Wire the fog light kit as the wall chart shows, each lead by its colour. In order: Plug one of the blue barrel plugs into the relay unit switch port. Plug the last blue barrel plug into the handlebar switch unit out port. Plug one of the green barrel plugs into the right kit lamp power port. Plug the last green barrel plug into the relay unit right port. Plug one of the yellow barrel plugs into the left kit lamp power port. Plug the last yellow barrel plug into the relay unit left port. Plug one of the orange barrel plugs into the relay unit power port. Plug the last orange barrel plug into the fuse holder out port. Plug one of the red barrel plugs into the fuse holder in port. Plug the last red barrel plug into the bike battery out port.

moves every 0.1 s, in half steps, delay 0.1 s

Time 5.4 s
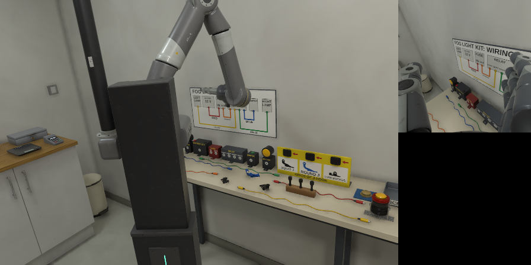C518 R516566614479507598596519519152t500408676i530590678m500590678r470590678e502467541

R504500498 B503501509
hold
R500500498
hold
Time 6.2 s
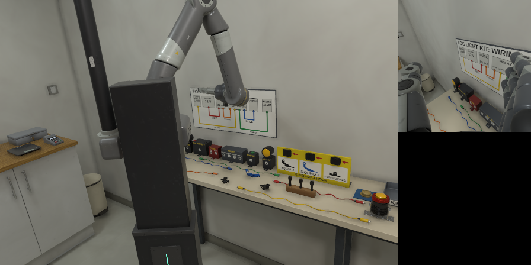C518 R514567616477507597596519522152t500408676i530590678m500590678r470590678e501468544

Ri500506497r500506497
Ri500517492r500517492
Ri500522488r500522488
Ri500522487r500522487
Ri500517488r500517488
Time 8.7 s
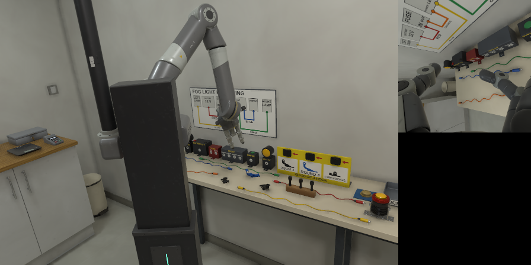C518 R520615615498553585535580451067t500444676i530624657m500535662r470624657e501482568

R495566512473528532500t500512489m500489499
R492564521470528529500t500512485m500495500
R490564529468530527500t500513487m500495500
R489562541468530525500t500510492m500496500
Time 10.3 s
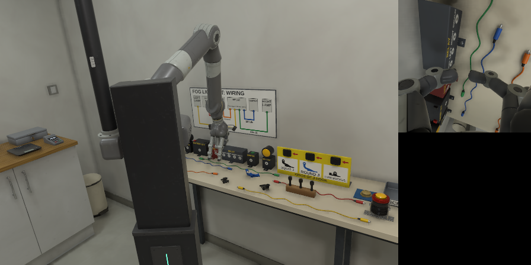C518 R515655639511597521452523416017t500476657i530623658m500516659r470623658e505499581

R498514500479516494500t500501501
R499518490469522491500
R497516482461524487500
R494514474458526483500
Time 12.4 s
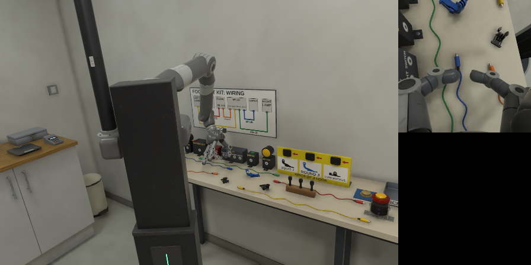C518 R515668624529582451423489437017t500478658i530624657m500519660r470624657e499531599

R521540484500500500500e514534497
R519536488
R511530491
R506520496
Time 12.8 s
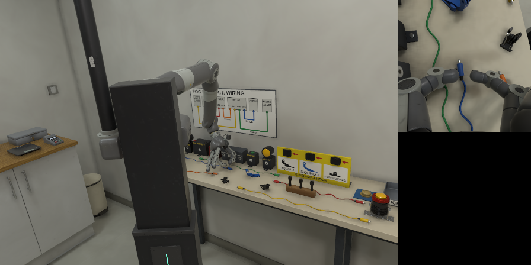C518 R520677620528582451423489437017t500478658i530624657m500519660r470624657e502540598

R502512500
R500506500
hold
hold
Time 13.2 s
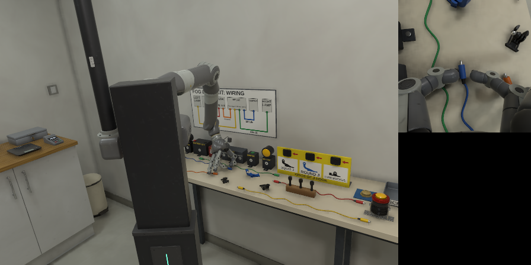C518 R521680620528582451423489437017t500478658i530624657m500519660r470624657e502541598

hold
hold
R500502500
R500504500
R500506500
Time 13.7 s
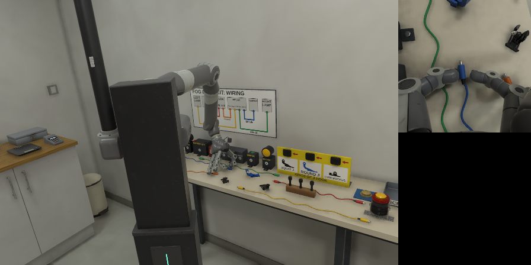C518 R521680620529582451423489437017t500478658i530624657m500519660r470624657e502541598

R500506500
R500506500
R500506500
R500506500
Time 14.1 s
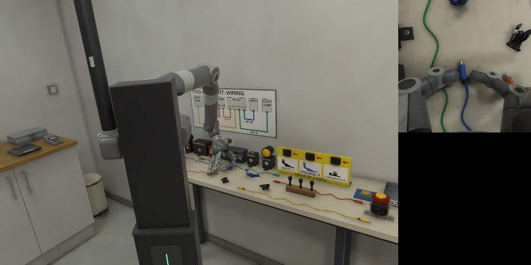C518 R521681620529582451423489437017t500479658i530624657m500519660r470624657e501543599

R500500500
hold
hold
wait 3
R498500500500502500500t500505500m500495500
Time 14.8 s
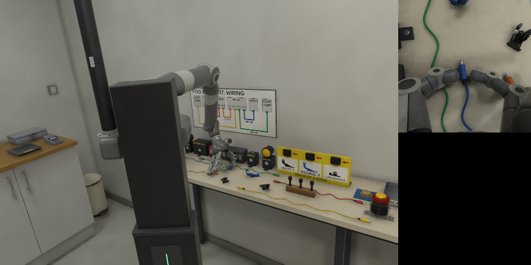C518 R521681620529582451423489437017t500479658i530624657m500519660r470624657e501542598

hold
Rt500505500m500495500
Rt500504500m500495500
R502500500t500503500m500495500
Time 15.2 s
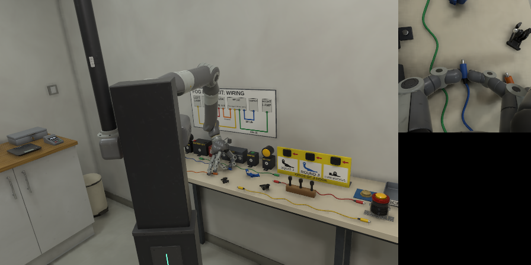C518 R520681620528582451423489438007t500483658i530624657m500514660r470624657e501543599

Rt500499500m500499500
Rt500500499i500498502m500497498r500498502
Rt500501498i500496504m500496497r500496503
R500498500t500503498i500495504m500495497r500495504
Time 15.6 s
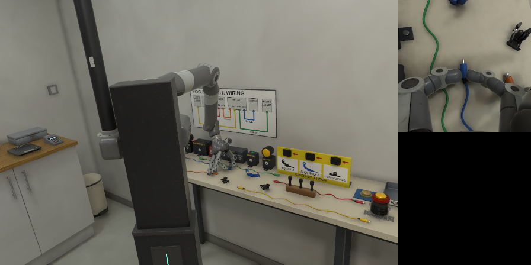C518 R521681620528582451423489437005t500484658i530623658m500512660r470623658e501543598

R496486500500498498500i500494505r500496504
R492474499498494498500t500504498i500494505m500495498
R482470498494480502500i500495504m500494497r500495504
R472472498490466503500t500505498i500493505m500493497r500492506
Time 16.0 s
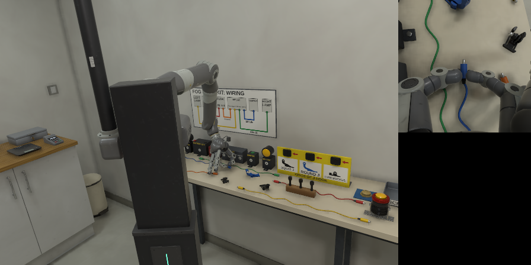C518 R519678620531582451425489434005t500484658i530617663m500512660r470619662e501540599

R462478497486454501500i500492505r500492506
R453484496484444501500t500506497i500493505m500492496r500492505
R449492494482438501500i500493504m500490495r500494504e455486520
R453494492482434501500t500507496i500495503r500495503e457488518
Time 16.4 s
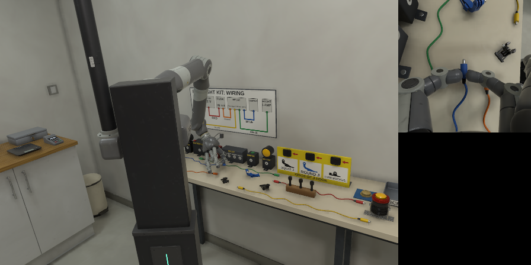C518 R511673619547578458456479413005t500484658i530609669m500512660r470609669e493533602

R469488485482434501500m500489494r500496502e465476511
R486480479484434501500t500508496m500488494e480464502
R510478479484434501500t500509495i500501500m500487493r500499500e498466494
R533484483482434501500r500501499e511472489
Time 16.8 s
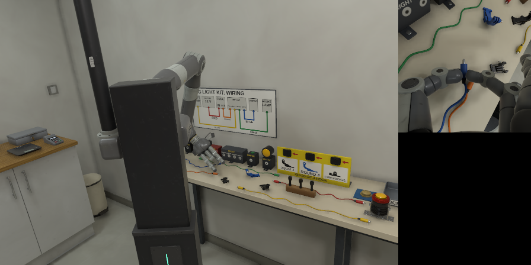C518 R506670616563574477505467406004t500484658i530605671m500512660r470604671e486528604

R544494498480434502500t500510494i500501499m500486492r500502499e523484486
R549502512480434500500m500485491e529494486
R552508520482438498500t500511494m500484491e533500485
R554510524486442497500t500511493r500499501
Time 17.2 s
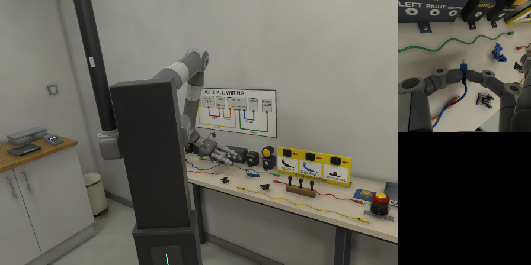C518 R516669618569572500549453427004t500484658i530606671m500512660r470607670e491524601

R554514528490456497500t500512493i500499501m500483490r500498501
R552514528494474497500
R542514527498488498500t500512492i500498502m500481488r500498501
R530512522
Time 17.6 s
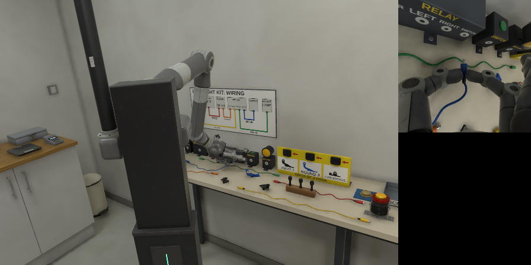C518 R528672625568571515567447448004t500485658i530605671m500512660r470604671e497527599

R513506513t500513492i500497501m500480488r500498502
R504502504t500514491m500479487r500497502
Rt500511493i500496502m500483490r500493503
Rt500508495i500493503m500487493
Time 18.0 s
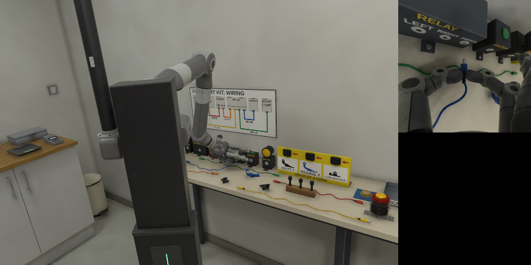C518 R530673626568571515567447448004t500485658i530602673m500512660r470602673e498528599

R500498502r500494503
R507496515502502500500i500495502
R514496527502504498500e502504500
R516496527e506504498
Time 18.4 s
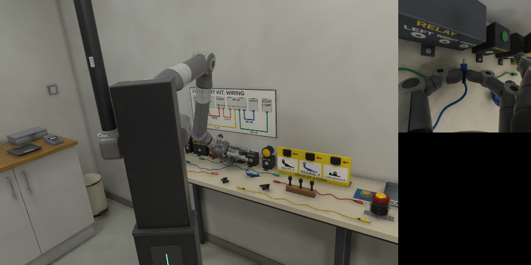C518 R532673628569571515566447446004t500484658i530595676m500512661r470595676e498528599

R514498521
R511498513
R507500507
R504500506
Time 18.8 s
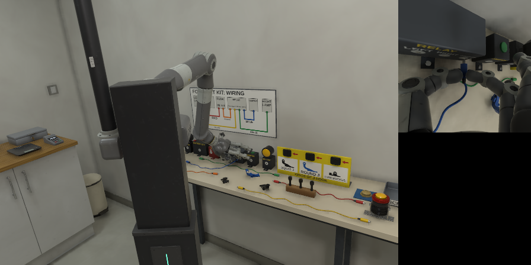C518 R534672633569571514565447446004t500484658i530595676m500512661r470595676e499529598

R504500506
R504498506t500509494m500486492
R506498505t500511493m500484490
R507498507t500512492m500481488
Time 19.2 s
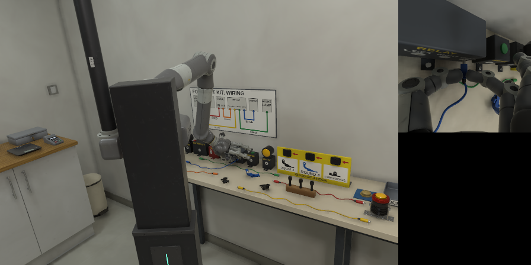C518 R535673633569571514565447446004t500485658i530595676m500512661r470595676e499529598

Rt500514491m500479486
R509498509t500515490m500477485
R511498511t500517489m500474483
R518496521
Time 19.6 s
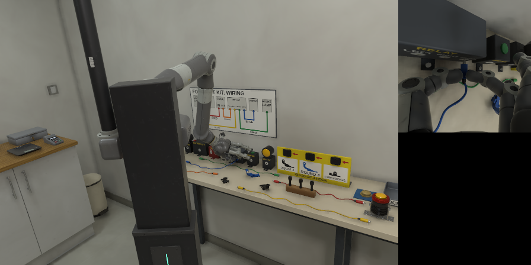C518 R535673633569571514565447446004t500485658i530595676m500512661r470595676e499529598

R524494528
R522494526
hold
hold
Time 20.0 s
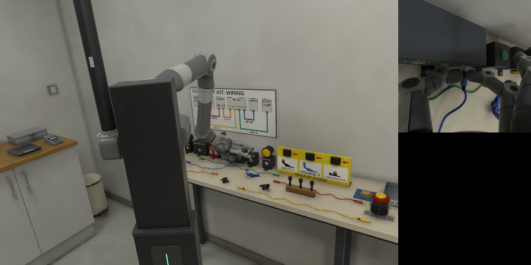C518 R537672636569571514566447446004t500485658i530595676m500512661r470595676e499529598

hold
hold
hold
hold
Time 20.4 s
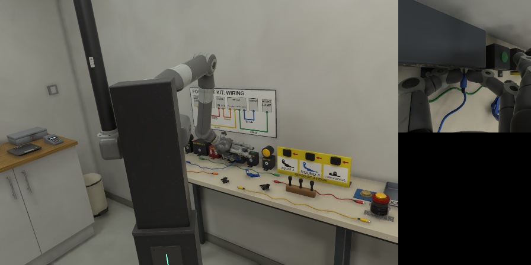C518 R537672636569571514565447446004t500484659i530595676m500512661r470595676e499529598

hold
R494498495
R481500484502500502500
R464504477505506508500t500516489i500499501m500477484r500499500
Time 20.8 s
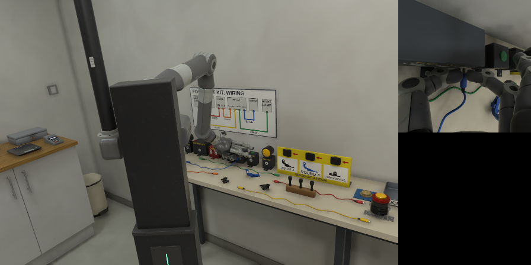C518 R536672635569571514565447446004t500484659i530595676m500512661r470595676e499529598

R454506478507512511500t500512492i500497502m500482489r500497501e506492496
R444512483514518519500t500509494i500495502m500487493r500496502
R441516487518522525500t500510493i500498501m500486491r500499501
R447520492516518521500t500512492i500501500m500483489r500501500
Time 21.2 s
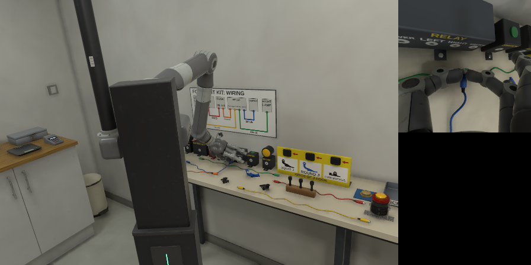C518 R523675631560579514564463433004t500484659i530591678m500512661r470592678e501527597

R457522496511512513500t500513491m500480487r500502499
R474524496505506508500t500515490i500502499m500478485
R488518499t500512492m500482489
R496510498500500502500t500504498i500499500m500494497r500499500
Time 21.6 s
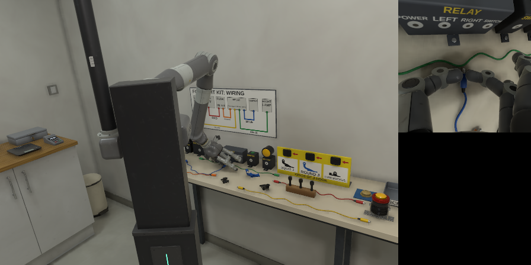C518 R517679630556582514562470427004t500485658i530594677m500512661r470593677e501529597

Rt500499500m500501500
Rt500497500m500502500
Rt500496500m500504500
Rt500495500m500505500
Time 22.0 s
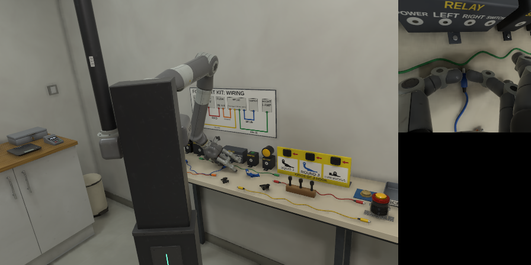C518 R517680630556582514562471427008t500482658i530593677m500514661r470592677e501530597

Ri500514493m500505500r500514493
Ri500517491m500503499r500517491
Ri500521488r500522488
Ri500519487r500519487
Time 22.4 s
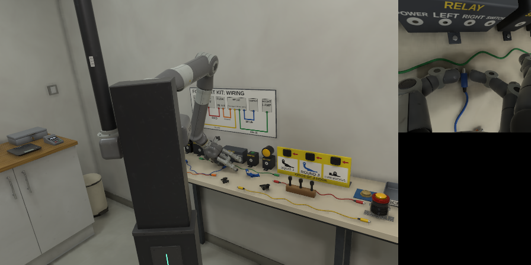C518 R517680630555582514562471427015t500480658i530606670m500518660r470606671e501530597

Rt500499500i500514490r500514489
Ri500509493r500505496
Ri500504496r500509492
R496500498502500498500r500508493
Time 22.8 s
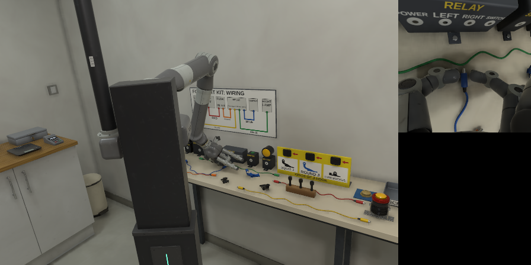C518 R517680630555582515562471427015t500480658i530624658m500518660r470619662e501530597

R494500495505498494500i500502498r500505496e498508502
R489498487511496487500i500503497
R487496483517494485500t500501500i500503497
R485496483519492484500i500505496
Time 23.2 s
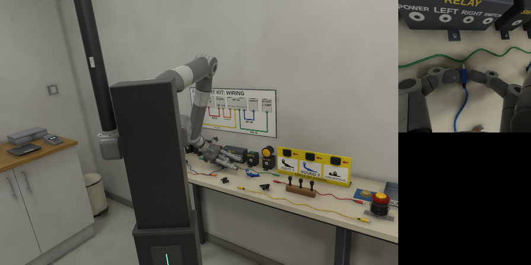C518 R515679627561576522562472427015t500479658i530620661m500518660r470625657e499532599

R485498485517492485500
R491500491511496489500i500505496
Ri500503497
R500500500
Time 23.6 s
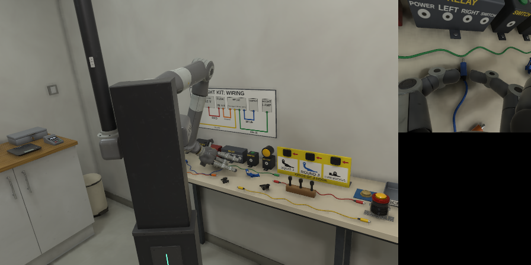C518 R512679626565569531563474427015t500480658i530624658m500518660r470625657e496536601

hold
R502500500502498502500
R508502499511490511500
R514504497518484519500
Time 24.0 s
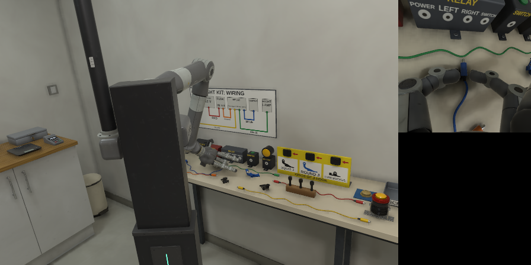C518 R513679626562570535566478428015t500480658i530625657m500518660r470625657e499536600

R512504495513488515500
R502506498
R496506502
R498506500t500504500m500496500
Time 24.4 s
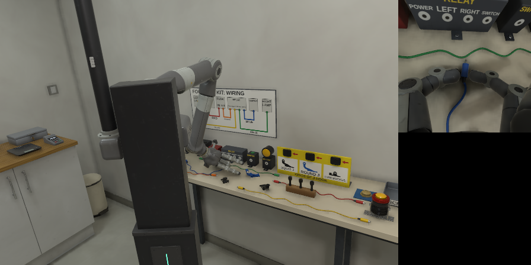C518 R514680626555572543570487430015t500480658i530625657m500518660r470625657e504536596

Rt500505500m500495500
R502502500m500495500
Rt500504500m500495500
R500500500t500503500m500495500
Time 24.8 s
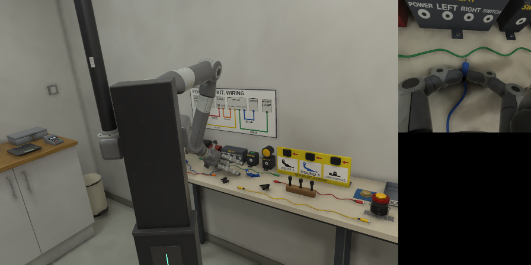C518 R514681626555572543570487430006t500485658i530625657m500514660r470625657e504537596

Rt500499500i500499501m500498499
Rt500501498i500496504m500495496r500496503
Rt500502497i500493506m500493495r500493506
Ri500493506r500493506
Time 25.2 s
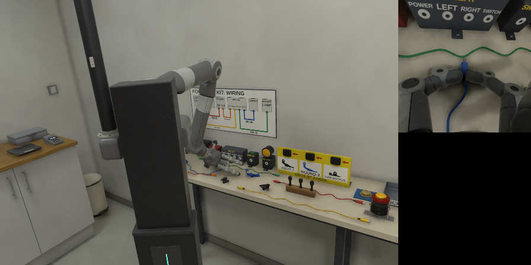C518 R514681626555572543570487430005t500484658i530622660m500512660r470621660e504537596

Rt500505498i500492506m500493497r500492506
Ri500492506r500492506
Ri500492506r500492506
Ri500492505m500492496r500492506
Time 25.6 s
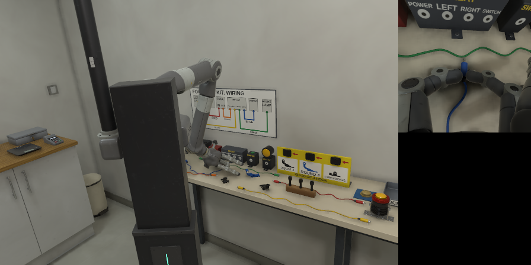C518 R514681626556572542570486430005t500484658i530612667m500512660r470617663e504537596

Ri500492505
Ri500492505r500492506
R500500502502498502500t500506496i500493504m500490494
R500488502t500511493i500497501m500482489r500492505
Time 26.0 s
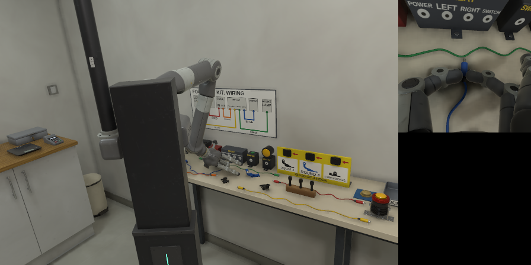C518 R514681626556572542570486430004t500484658i530604672m500512660r470615665e504536596

R502474502502498500500t500516490i500499500m500476483r500493505
R508454501493496493500i500497501m500475483r500493504e490458499
R518442501483494483500i500494503m500477485r500493504e476442504
R536448501472492476500t500513492i500493503m500480488
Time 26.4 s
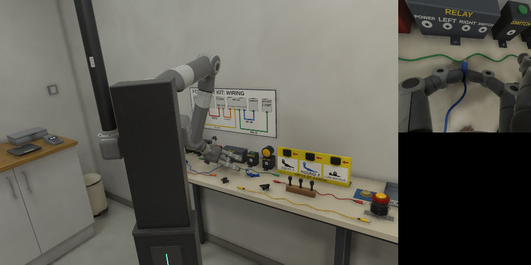C518 R516671626559571540572477434004t500485658i530599674m500512660r470605672e502527596

R550464502468492473500t500514491m500478486r500494503
R550494498470494474500t500516490i500498501m500475484r500495503
R541522491474494476500t500517489m500474483r500495502
R530530498485496485500
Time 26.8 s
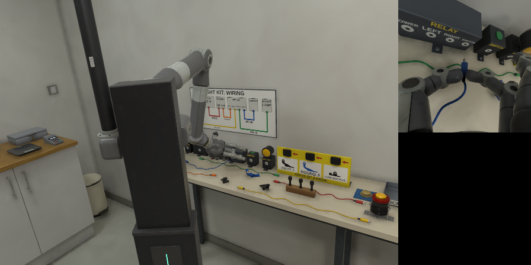C518 R526668625568567529569453445004t500485659i530595676m500512661r470599675e495523599

R519526510493498493500
R511514507t500515490m500476484r500497501
Rt500514491i500499500m500479486
Rt500512492m500481488r500497501
